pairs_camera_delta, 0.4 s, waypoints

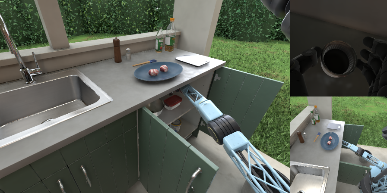R 104 -57 1288, -65 8 76, 63 -51 59, 87, tips 0 -49 175, 30 61 178, 0 61 178, -30 53 178. Camera 764, 1 -84 -55

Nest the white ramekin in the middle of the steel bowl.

position x=-54 y=-17 z=-115 rotation rx=+5.2 ry=-27.9 rz=-4.0 grip=-15 thumb thumb_x=+0 thumb_y=+12 thumb_z=-1 index index_x=+0 index_y=+0 index_z=+0 middle middle_x=+0 middle_y=+0 middle_z=+0 ring ring_x=+0 ring_y=-14 ring_z=-1
